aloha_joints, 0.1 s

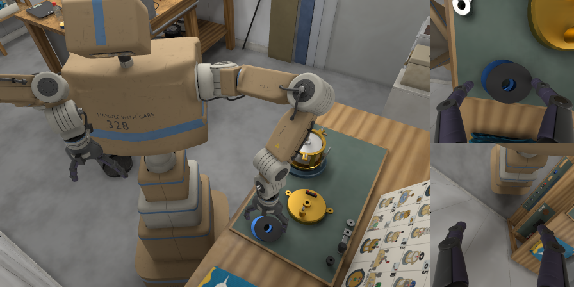R joints 134 13 -95 122 -70 38 114, 265 -101 286, 0 0 -100, 0 100 0, 126, tips 0 -74 146, 0 74 147. L joints -60 132 26 117 -44 0 34, 316 383 43, 0 -1 -100, 41 91 -2, 106, tips 0 62 146, 0 -61 147. Torso joints 485. Base. Camera 824 284 999, -68 -5 -74, 2 100 -8
[-1.054, 2.302, 0.453, 2.040, -0.767, 0.000, 0.586, 0.84, 0.000, 0.062, 0.146, 0.000, -0.061, 0.147, 2.347, 0.220, -1.653, 2.121, -1.218, 0.661, 1.992, 1.00, 0.000, -0.074, 0.146, 0.000, 0.074, 0.147, 0.485, 0.000, 0.000, 0.000]

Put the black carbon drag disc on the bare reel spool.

[-1.056, 2.309, 0.454, 2.019, -0.768, 0.014, 0.578, 0.84, 0.000, 0.061, 0.146, 0.000, -0.061, 0.147, 2.347, 0.220, -1.653, 2.121, -1.218, 0.660, 1.992, 1.00, 0.000, -0.074, 0.146, 0.000, 0.074, 0.147, 0.485, 0.000, 0.000, 0.000]
